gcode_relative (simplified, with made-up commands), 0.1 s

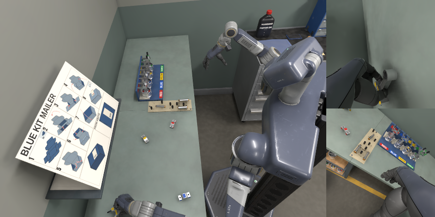R 421 -366 243, -23 -11 -97, 87 41 -26, 96, tips 15 -12 123, 21 106 124, 4 106 125, -13 107 122, -28 104 102. L 505 560 19, 34 54 -77, -84 54 1, 3, tips 15 -34 124, 16 -60 125, 7 -44 64, -10 -41 57, -22 -41 52. Base. Camera 115 622 1074, 39 -51 -77, -85 -51 -9

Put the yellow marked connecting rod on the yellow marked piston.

T2 G91 G1 X-7.8 Y-7.3 Z0.2 A0.1 B0.2 C3.8 S0.1
